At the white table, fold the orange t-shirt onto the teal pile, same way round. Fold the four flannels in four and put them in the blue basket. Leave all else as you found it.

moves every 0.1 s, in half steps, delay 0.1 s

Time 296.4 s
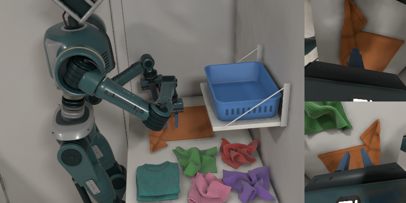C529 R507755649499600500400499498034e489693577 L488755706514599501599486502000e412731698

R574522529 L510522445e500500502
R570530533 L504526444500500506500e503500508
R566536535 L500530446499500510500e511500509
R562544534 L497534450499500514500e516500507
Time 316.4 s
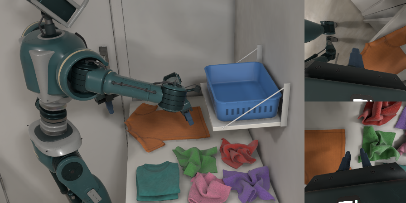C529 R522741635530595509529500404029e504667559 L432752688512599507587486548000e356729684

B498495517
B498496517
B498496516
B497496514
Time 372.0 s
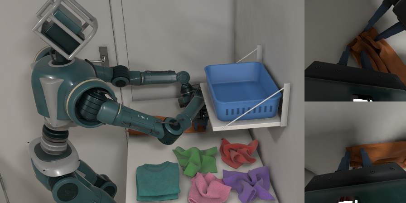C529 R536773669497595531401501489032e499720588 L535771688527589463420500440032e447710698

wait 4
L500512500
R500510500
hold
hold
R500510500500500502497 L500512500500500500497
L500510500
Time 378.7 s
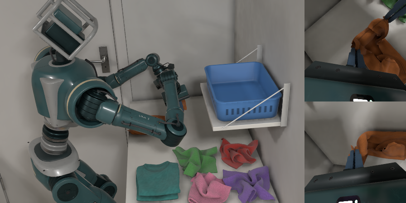C529 R510744668523592531405528489003e502716579 L509744702551578464423523441004e415734721

R449486500501500494500 L451484501499500492500
R449488500501500492500 L449488500501500494500
R449492500499500492500 L449492500501500494500
R447496500e491514519 L447496500
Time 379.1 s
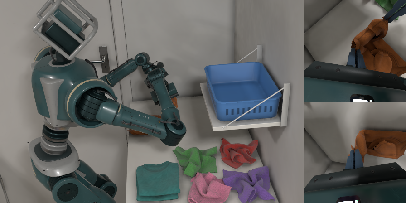C529 R500741668528591531406533489003e501717581 L499741702555576465425527440004e405737724

R445500502500500502500e491514519 L445500500
R445506502499500506500e498504514 L445506500499502504500
R445510502499498508500e504494513 L445510500499502508500
R445512500499500508500e500500510 L447514500499500510500
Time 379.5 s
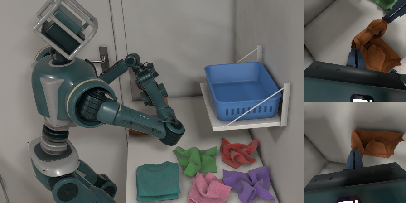C529 R490742668525592531405530488003e501718585 L488742702553577464424525441004e395740726

R445516500501500508500 L447516500500500510500
R445520502501500508500 L447520500501500508500
R449524502499500508500e494508511 L447522500499500508500
R449526500499500510500e500498510 L449524500499500510500
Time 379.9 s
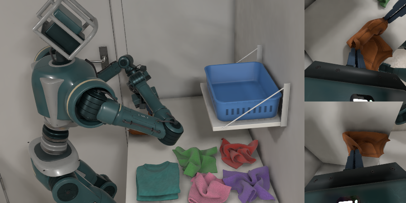C529 R479746668520593531404525489003e499720588 L478746702549580464423520440004e386741727

R451526501501500508500e497504510 L449526500501500508500
R453530501501500506500 L453532501501500506500
R457534502 L458532500
R461538502 L462538500
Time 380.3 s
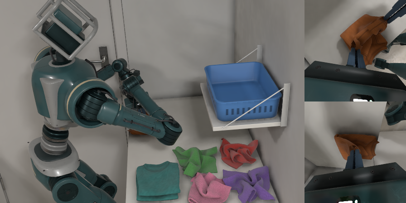C529 R469753668516594531403521489003e497723589 L468752702545582465422517440004e376742727

R465540501 L465540501
R467544501 L467542501
R471544502 L472542500
R478538501 L478538501500502500500
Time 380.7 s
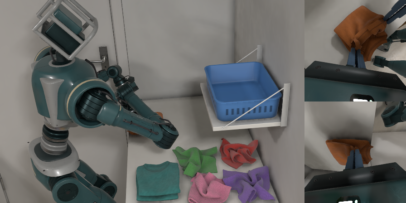C529 R462761669516594531403521488003e493727591 L461761702545582464422517440004e366742725

R486528500 L486528502
L492514501
R498504500
R500500500
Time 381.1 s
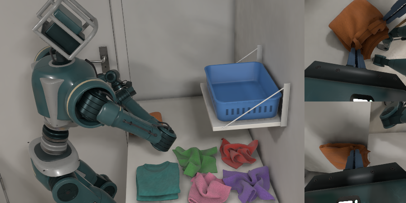C529 R460765669516594531403521489003e492729590 L459765702545582464421517441004e362742724

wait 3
R492500501500500500517 L492500499500498500516
R486500500 L486500498
R488500500 L488500500
R496500499498500500500
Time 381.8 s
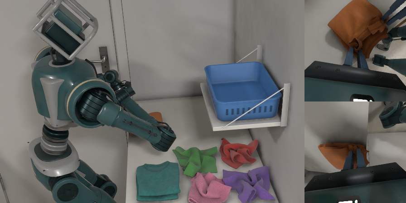C529 R458765669516594532403521488020e492730591 L457764702545582465422517440020e360741724

hold
hold
hold
R498486500 L498488500
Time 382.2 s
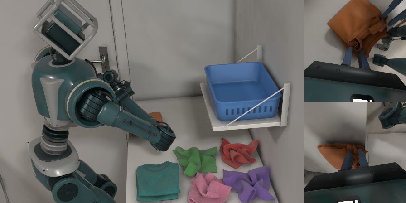C529 R458765668516594531403521488020e491730592 L457765702545582464422517440020e360741724

R494472501e512480514 L496474499
R494460501500500502500e521466521 L496460499498496502500e509498505
R498456500497502506500e519468519 L498458500495488503500
R508462503494506511500 L504464499495478507500
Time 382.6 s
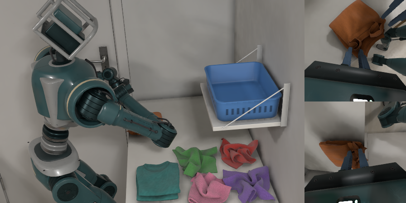C529 R457759669515594530403520488020e495724595 L456759702545582465423516438020e361741725

R517472507492508513500 L510474500495472509500
R530480513490508515500 L516480498492470511500
R542482516490506515500 L523484497492468511500
R551488522490506515500 L529490496493470509500
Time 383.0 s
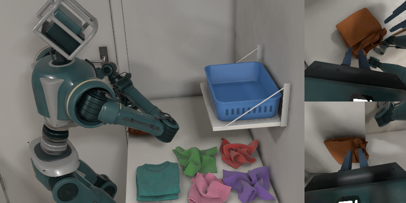C529 R462753670508597524401510493020e496721597 L459753702546583470436508424020e368742725

R555492522492506513500 L531494495493472509500
R548496519495506509500 L527496496495478507500
R536498514495504505500 L521498497497486504500
R519498507497502504500 L510500500498494502500
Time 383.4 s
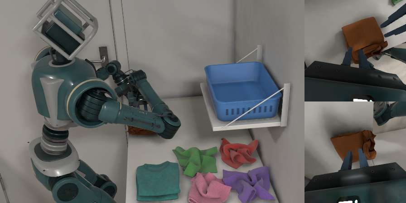C529 R472752675500598518400501497020e498718597 L465752701547585474451501413020e375744723

hold
hold
hold
L500500500
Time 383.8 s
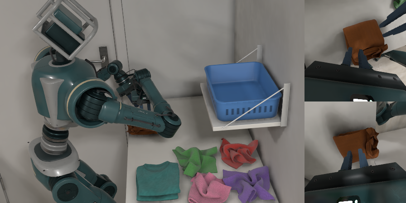C529 R473752675499598518400500497020e498718598 L465752701547585474452500412020e376745723

R500502500500500500480 L502500502500498500500
R500502500502500498500 L509496509500494498500
R498504500506500499500 L519490521501488496500
R496504501510500500500 L533484535499482496500
R495506503512500500500 L544478545497476493500e529500496
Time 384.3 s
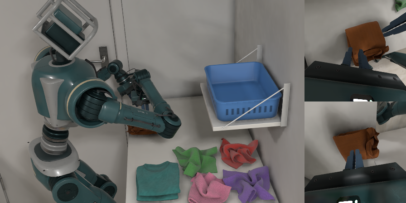C529 R473752675500598522400500497000e498719596 L469750705550584478459500409020e378744723

R495508503512500500500 L549478548497474491500e533502495
R493508503512500502500 L552480546499472492500
R495508503514500500500 L554482545499472492500
R495506503514500500500 L557484541499472492500
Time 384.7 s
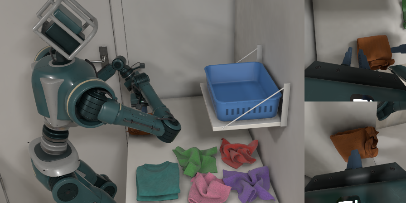C529 R472754676499596529400500497000e497722592 L478746714557581486475500403020e385744723

R495508503510500500500 L559486537499474494500
R497508506 L560490533499476496500
R499508510502500500500 L562492532501478496500
R498506514502500500500 L562494530500478498500
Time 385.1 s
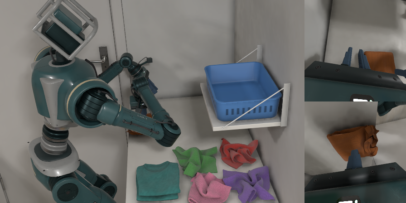C529 R471755677500594535400501497000e496723590 L490744721562578495493500400020e395743722

R497506518502500500500 L565492526500478498500
R497506520502500500500 L563492526501478496500
R496510524504500501500 L559494523503474496500
R496518526 L551496522503472496500
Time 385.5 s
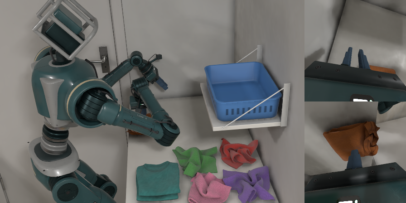C529 R471757681500593536400501497000e495724593 L504742727563577506509500400020e407740720

R496536524 L536498514500480498500
R495550521 L521500507
R498550514
R499538508 L502500500
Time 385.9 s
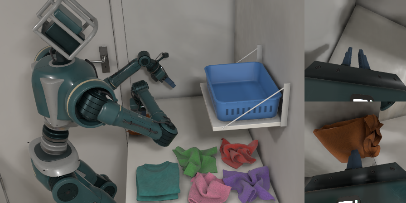C529 R470765685499593537400500497000e493727595 L510742730563577513520500402020e411738718

R499520504
hold
hold
hold
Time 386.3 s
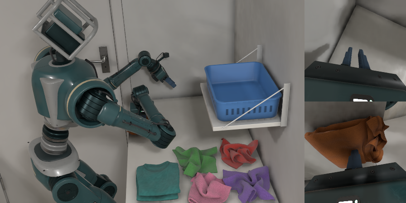C529 R470768686499593537400500497000e492728595 L511742730563577513520500402020e411738718

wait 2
R500502500
R500504500
R500504500
R500504500
R500504500
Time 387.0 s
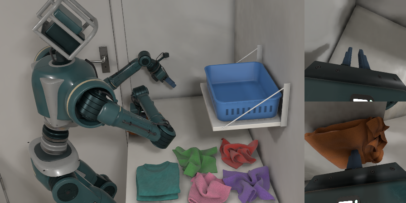C529 R470769686499593537400500497000e492728595 L511742730563577513520500402020e411738718

R500504500
R500504500
R500504500
R500504500
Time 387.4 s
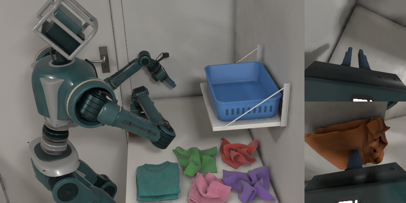C529 R470770686499593537400501497000e491729594 L511742730563577513520500402020e411738718

R500504500
hold
R500502500
hold
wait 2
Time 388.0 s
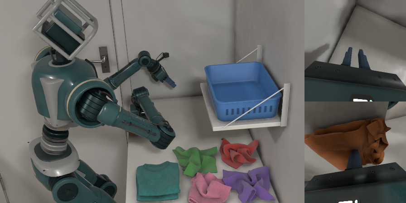C529 R470770686499593537400501497000e491729594 L511742730563577513520500402020e411738718

R500502500
hold
hold
R500502500
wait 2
R494502501500500500540
R480502499500500500540
R472502500500500500540
R474502500500500500540
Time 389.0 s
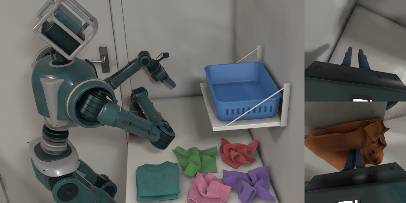C529 R467771686499593537400501497016e491730595 L511742730563577513520500402020e411738718

R480500501500500500540
R482500499500500500540
R482502499500500500540
R482502499500500500538
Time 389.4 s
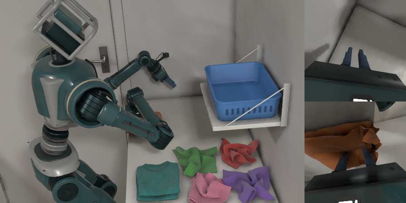C529 R463771686500593537400501497052e489731596 L511742730563577513520500402020e411738718

R484500500
R484500500
R488502500
hold
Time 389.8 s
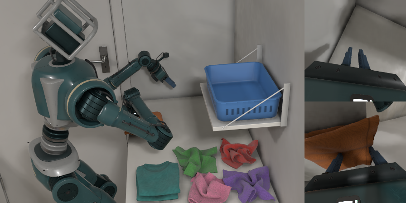C529 R459771686500593537400501497086e488731597 L511742730563577513520500402020e411738718

hold
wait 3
R498488500
R500470500
R502450498498500502500
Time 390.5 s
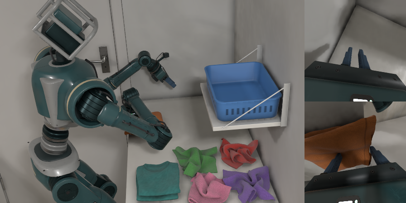C529 R459769686500593537400501497086e489731598 L511742730563577513520500402020e411738718

R509440497494500501500
R526442492488500502500
R542452488482500501500
R559464487480500501500
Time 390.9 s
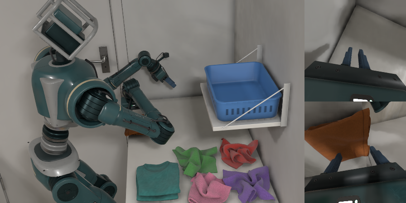C529 R463758685499595532400500497086e493724601 L510742730563577513520500402020e411738718

R564476489482500501500
R570490492484500500500
R567498496484500500500
R555504498488500500500
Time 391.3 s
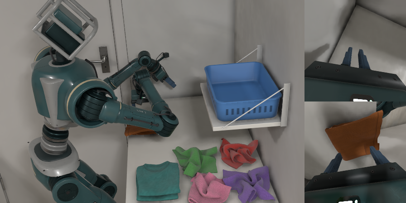C529 R478754683499598518400499497086e497718602 L511742730563577513520500402020e411738718

R540506502492500499500
R522506501
R506502501498500500500
hold
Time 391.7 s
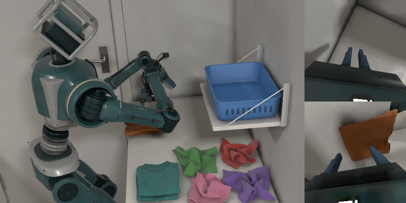C529 R483754683499599514400500497086e497716603 L511742730563577513520500402020e411738718

hold
R507506505504500501460
R515512508510500503500
R521520511515500508500
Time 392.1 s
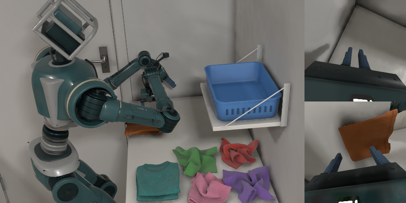C529 R484756684498599517400498497074e497717602 L510742730563577513520500402020e411738718

R522526513519500511500
R518534513519502511500
R511538508517502509500
R505542505511500506500
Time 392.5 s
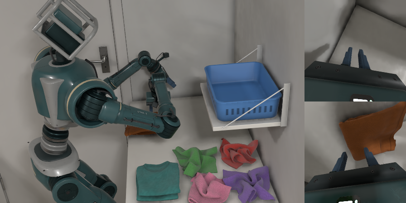C529 R488762686491595529400491497046e496722596 L511742730563577513520500402020e411738718

R502540502
R500536500
R500526500
R500514500
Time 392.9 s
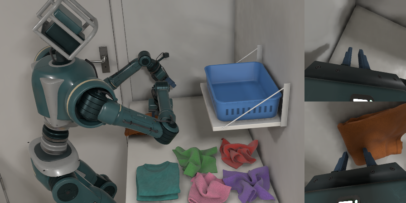C529 R488769686490595531401490497046e495724595 L511742730563577513520500402020e411738718

hold
hold
hold
R500502500
R500504500
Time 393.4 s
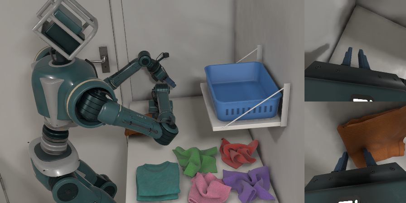C529 R488770686490595531401490497046e494725595 L511742730563577513520500402020e411738718

R500506500
R500508500
R500508500
R500508500
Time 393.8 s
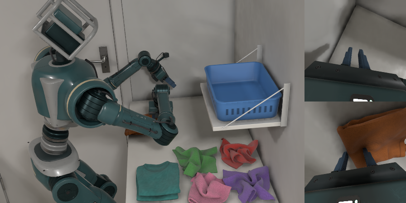C529 R488771686490595531401490497046e494725595 L511742730563577513520500402020e411738718

R500508500
hold
hold
R500506498
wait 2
R500508500
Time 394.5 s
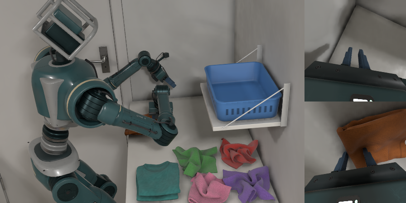C529 R488772686489594531401490497046e494725595 L510742730563577513520500402020e411738718

hold
hold
R502506498500502500497
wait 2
R500506500498500498497
R502508500
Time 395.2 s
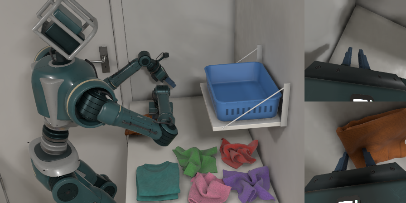C529 R488772686489594531401489497041e494725595 L510742730563577513520500402020e411738718

R502508498500500498497
hold
R502508498498500500497
R502508498498500500500
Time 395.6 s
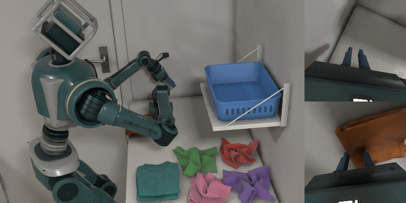C529 R488772686489594532401489497036e494725595 L510742730563577513520500402020e411738718

R502508498498500498497
hold
R504508499500502498497
hold
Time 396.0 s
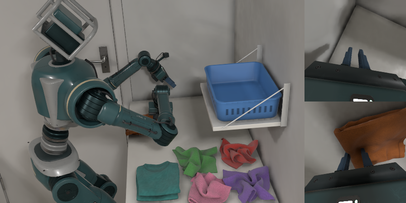C529 R488772686489594531401489497031e494725594 L510742730563577513520500402020e411738718

R502508498498500498497
hold
R502508498498500500497
hold
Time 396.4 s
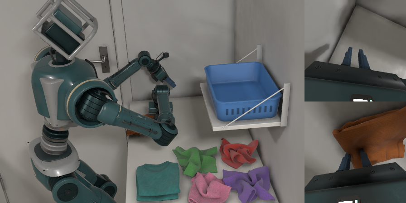C529 R488772686489594531401490497027e494725595 L510742730563577513520500402020e411738718

R504508499500500498497
hold
R502508498498502498497
R502508498498502500500
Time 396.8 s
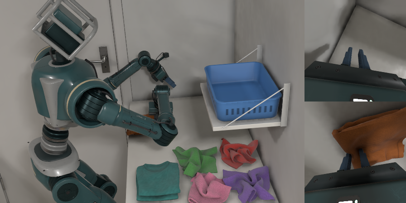C529 R488772686489594532401490496022e494725594 L510742730563577513520500402020e411738718

R502508498498500500497
hold
R502506498498500498497
hold
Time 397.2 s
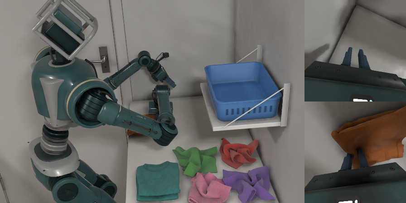C529 R488772686489594531401489497018e494725595 L510742730563577513520500402020e411738718

R502508498500500498497
hold
R502508498500502500497
R502508498498502500500
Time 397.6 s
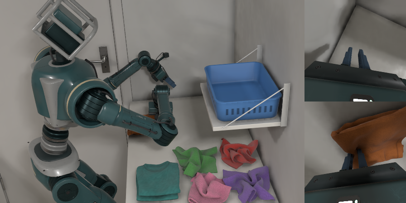C529 R488772686489594531401490496014e494725594 L510742730563577513520500402020e411738718

R502508498498500500497
hold
R502508498498500498497
hold
